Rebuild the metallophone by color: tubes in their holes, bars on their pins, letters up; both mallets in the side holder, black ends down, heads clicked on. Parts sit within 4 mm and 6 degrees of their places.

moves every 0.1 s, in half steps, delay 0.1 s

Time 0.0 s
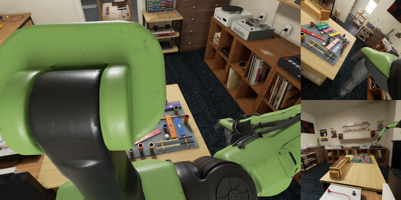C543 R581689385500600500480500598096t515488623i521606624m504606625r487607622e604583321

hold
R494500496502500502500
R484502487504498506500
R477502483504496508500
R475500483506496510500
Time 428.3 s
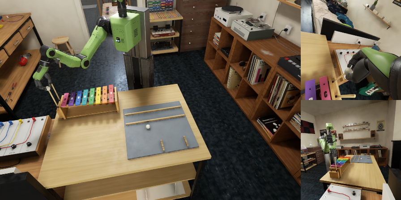C543 R328677477500600500441500419018t515529624i523563625m506561625r490543556e365674548

hold
hold
R500510500t501516495i499491497m500492497
R500516500t502518494i499490496m500491496
R500520500t502521493i498488496m500490496
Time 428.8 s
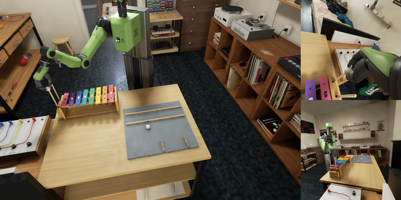C543 R328678477500600500441500419018t515529624i524562625m506561625r490543556e365675548

R500522500t502524492i498488496m500489495
R500526500t503527491i498487496m499488495
R500528500t503527490
R500532500
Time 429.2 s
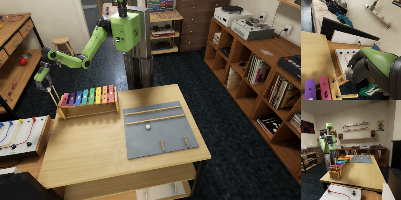C543 R328679477500600499441499419017t515529624i524562625m506560624r490543556e365676549

R499538498i498488496
R498540497503500498500
R499536498
R497528500
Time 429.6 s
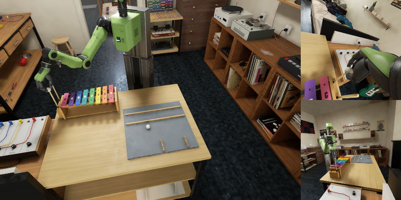C543 R328680477499600497441497419016t516530623i525563625m505560624r490543556e365677550

R497520500
R496510498
R497502500
hold
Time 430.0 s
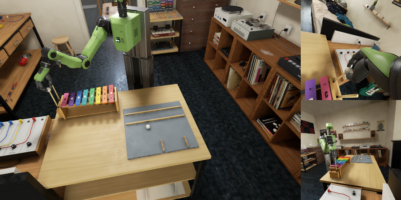C543 R328679477500600499441499419016t516530624i525563625m505560625r490543556e365676549

R500502500
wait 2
Rt501513496i498494498m500494497
Rt499500500i500499500m500499500
Rt500499500i500501500m500502500
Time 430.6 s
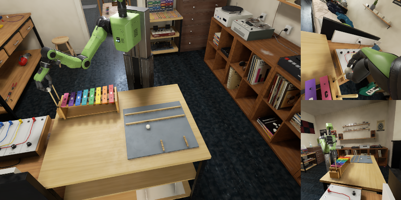C543 R328679477500600500441500419017t516530624i524563625m505561625r490543556e365676549

Rt500498500i500503500m500503500
Rt500497500i500504500m500504500
Rt500493500i500508500m500510500r500499502
Rt500491500i500509500m501511500r500498506
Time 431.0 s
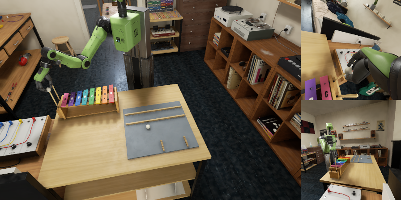C543 R328680477500600500441500419024t515526624i525567625m505564625r490543556e365676549

Rt500494500i499507500r500497507
Ri499503500r500498506
Rr500500505
R500492500r500500503
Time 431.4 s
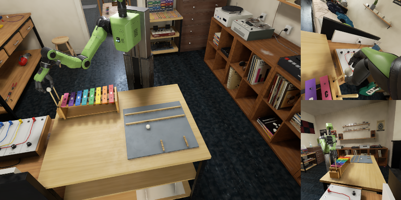C543 R328680477500600500441500419040t515519624i524574625m506574625r490540563e365676549

R500478500
R508464494497498500500r500500501
R523458484497494500500
R542478473497488500500
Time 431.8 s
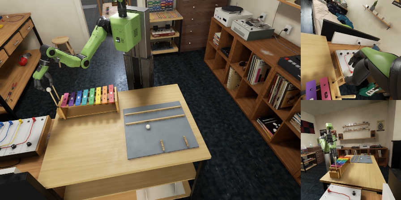C543 R329674476500600499442499418040t515519624i524574625m506574625r490540566e365674548

R558514464496484498500
R566546461496482498500
R565562464498482497500
R558564472498484497500
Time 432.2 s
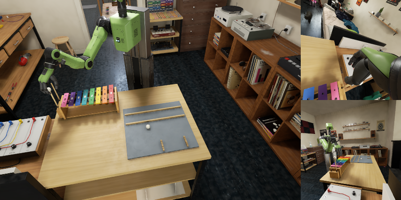C543 R341679468502600497452498412040t515519624i524574625m506574625r490540566e372675545

R551556479498486497500
R536540485499490498500
R519518492
R506504498
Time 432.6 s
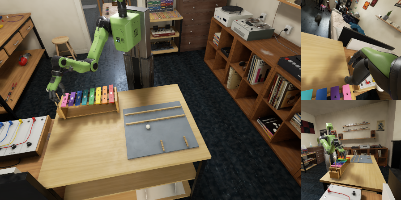C543 R350689464504600496460498408040t515519624i524574625m506574625r490540566e379681545

hold
R500500500
B500500502
B500500510
B500500521
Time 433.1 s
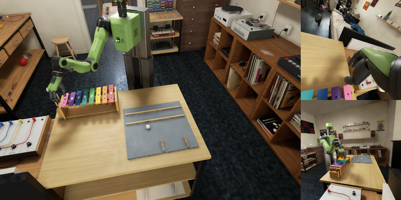C543 R351689464504600496460498408040t515519624i524574625m506574625r490540566e380681545

R502500499 B500500533
R503500498 B500500543
B500500553
R502500499 B500500561
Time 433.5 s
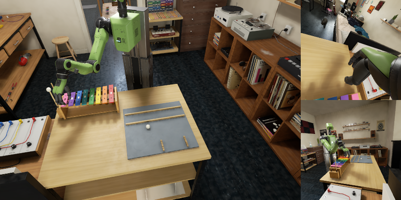C543 R364689456505600496469498405040t515519624i524574625m506574625r490540566e386681539

B500500567
B500500573
R502498499500500500500 B500500577
B500500579
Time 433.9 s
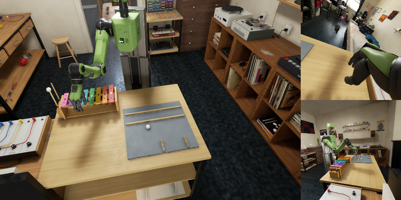C543 R396689442505600497488498401040t515519624i524574625m506574625r490540566e401681528

B500500580
B500500579
B500500576
B500500572
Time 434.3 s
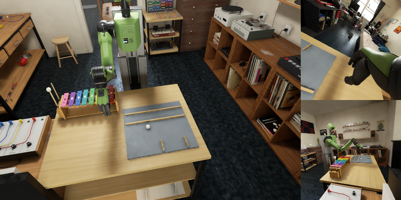C543 R437689433506600499512498401040t515519624i524574625m506574625r490540566e421681518

B500500566
B500500559
B500500550
R498500502 B500500541
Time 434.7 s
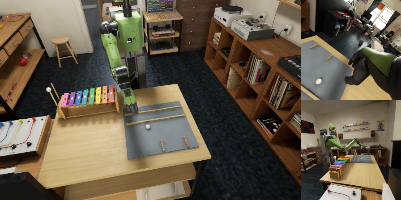C543 R472689434506600500532498405040t515519624i524574625m506574625r490540566e439681514

B500500530
B500500519
R498500500 B500500508
hold
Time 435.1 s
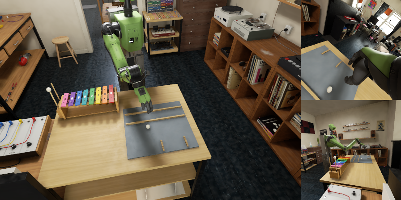C543 R488689437506600500541498409040t515519624i524574625m506574625r490540566e448681514

hold
hold
hold
R499524504500498502500
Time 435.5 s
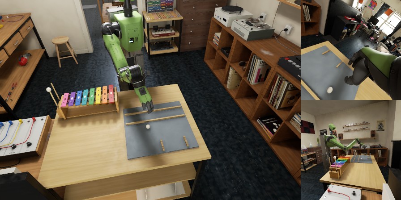C543 R489689437506600500541498409040t515519624i524574625m506574625r490540566e448681514

R499552506
R498576510502496502500
R497586514501494504500
R496594516499494504500
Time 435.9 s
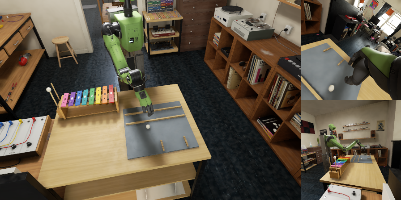C543 R488699439504600501542499409040t515519624i524574625m506574625r490540566e447686517

R496594518499494504500
R494592519499496504500
R494588519500496502500
R494574517500496502500
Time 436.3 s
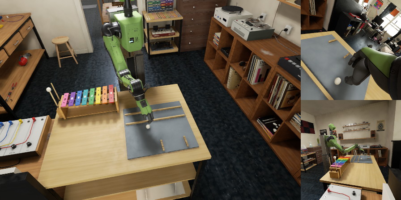C543 R487719442502600501546500411040t515519624i524574625m506574625r490540566e444694525

R497556514500496502500
R498530508
hold
R500500500
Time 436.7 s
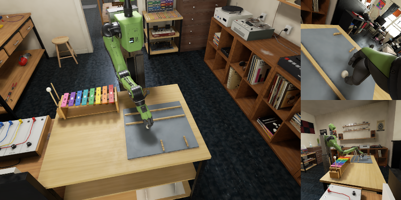C543 R486731445500600500548500412040t515519624i524574625m506574625r490540566e442698530

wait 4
R502498498
hold
R500500500
hold
hold
R498514502
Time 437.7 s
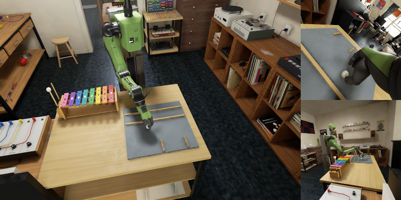C543 R486731445500600500548500412040t515519624i524574625m506574625r490540566e443698530

R498530502
R498538502500500500500
R500534500
R500520500
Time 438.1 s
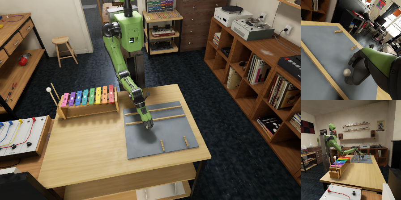C543 R486736445500600500548500412040t515519624i524574625m506574625r490540566e442699531

hold
R500500500
hold
Rt500503500i500496500m500497500
Rt500504500m500496500
Rt500504500i500496500
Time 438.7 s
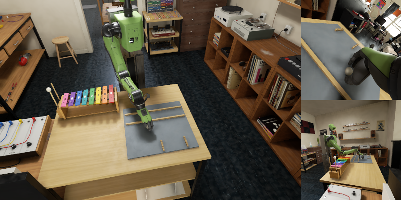C543 R486739445500600500548500412039t515520624i524574625m506574625r490540566e442699531

Rt500503500i500496500m500496500
Rt500503500i500496500m500496500
Rt500503500i500496500m501496500
Rt499503500i500495500m501496500
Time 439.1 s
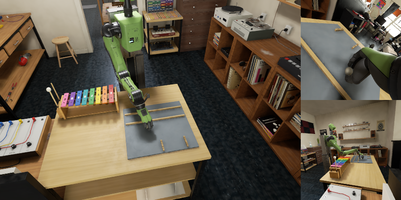C543 R486739445500600500548500412029t516524624i524568625m506569625r490540566e442699531

Rt499503500i500496500m500496500
Rt500503500i500495500m500496500
Rt500504500i500495500m500496500
Rt500499500i499500500m500496500
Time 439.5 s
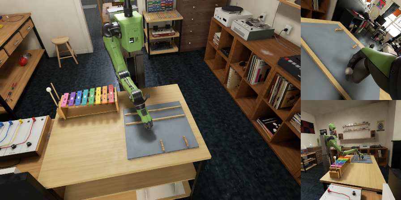C543 R486739445500600500548500412022t515527624i524564625m506564625r490540566e442699531

Rt500502500i500498500m500499500
Rt501510498i499496499m500497499r500500498
Rt502517496i499492498m499495498r500500497
R500498500t502513497i499494498m499496498
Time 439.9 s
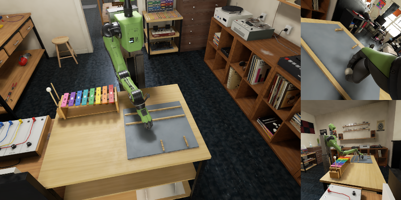C543 R486739445500600500548500412020t515527624i524562626m507562625r490540566e442699531

R500486500t502513497i499492498m500494498r500500497
R500470500r500500497
R504448499m500494498
R509430498500498500500t502514496r500500497
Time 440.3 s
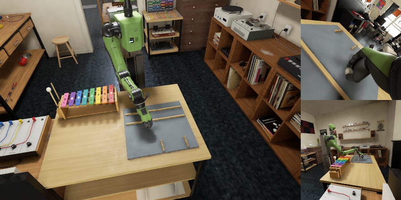C543 R486736445500600500548500412018t515528624i524562626m506562625r490540562e442699531

R515414497500496500500i498492497
R521406497500494500500r500501497
R525404497500492500500i498491497m500494497
R527402498502492500500t502515496i499491497r500501498
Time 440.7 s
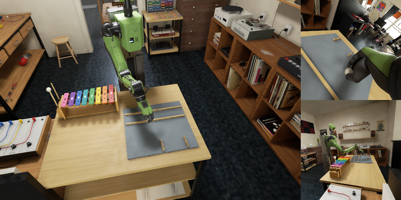C543 R489718445500600500551500414018t515529624i524562626m506562625r490541559e445695526

R529400500502492500500r500501498
R528402502500492500500r500501499
R525402506500492500500t502516496i498491497m500493498r500501499
R525402508500492500500t502516495
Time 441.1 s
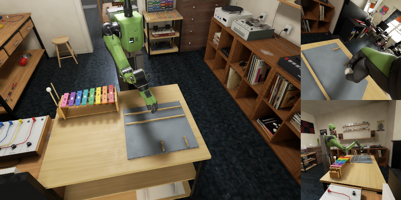C543 R495697445500600500556500417018t515529624i524561626m506562625r490542556e452685520

R524402510498492500500t502517495i498490497r500501500
R522406511498492500500m499493497
R520414511498492500500
R518428510498494500500
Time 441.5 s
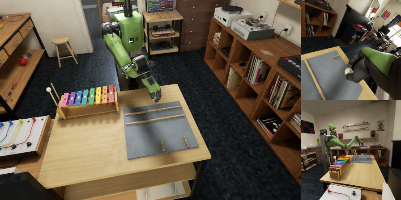C543 R500676446501600499561499421018t515529624i524562626m506562625r490543556e458674514

R511458507
hold
hold
hold
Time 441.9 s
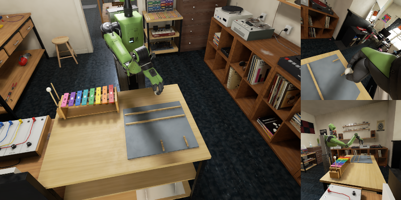C543 R502666448501600498563498422017t515529624i524561626m506561625r490543556e460668512

hold
hold
R502500502
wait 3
B500500498
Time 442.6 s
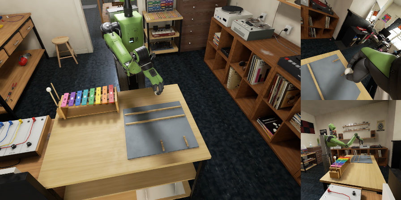C543 R502667448501600499563498422017t515529624i524561626m506561625r490543556e460669512

B500500493
B500500484
B500500474
R496500499 B500500465
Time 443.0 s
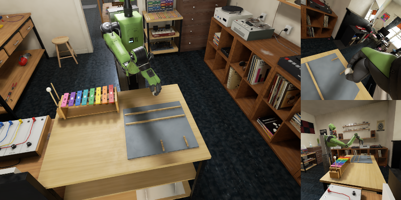C543 R497667447501600499561498420017t515529624i524561626m506561625r490543556e458669512

B500500457
B500500450
B500500443
B500500437
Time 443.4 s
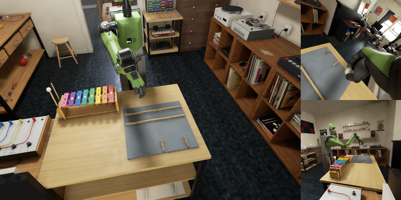C543 R475667441501600498549498413017t515529624i524561626m506561625r490543556e446669512

R498500502 B500500432
B500500427
R498500500 B500500423
B500500420
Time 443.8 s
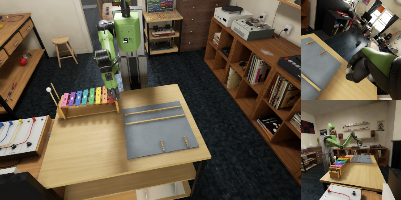C543 R440667440500600498530498405017t515529624i524561626m506561625r490543556e427669514

B500500418
B500500417
B500500417
B500500418
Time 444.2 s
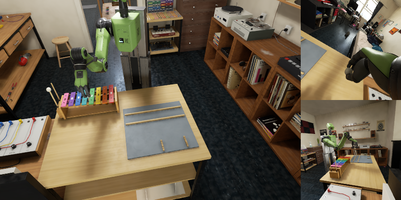C543 R399667448500600498506498400017t515529624i524561626m506561625r490543556e405669523

B500500420
B500500423
B500500427
B500500431
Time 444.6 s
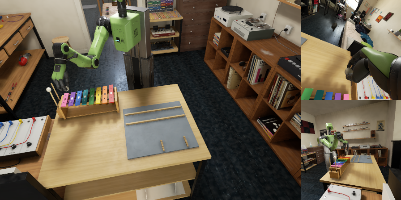C543 R363667464499600498482498402017t515529624i524561626m506561625r490543556e386669536

B500500436
Rt503517495i498489496 B500500443
B500500450
R501500499 B500500458
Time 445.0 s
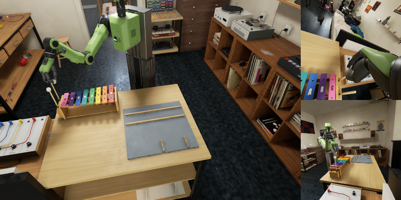C543 R338667483499600499464498407017t515529624i524561626m506561625r490543556e374669549

B500500465
B500500473
B500500482
R501498498 B500500491
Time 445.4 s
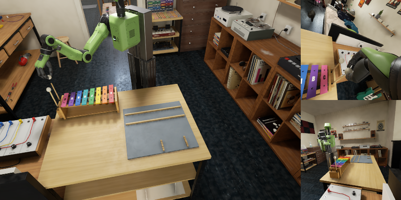C543 R326667495499600499455498411017t515529624i524561626m506561625r490543556e368669558

hold
hold
hold
R500500500
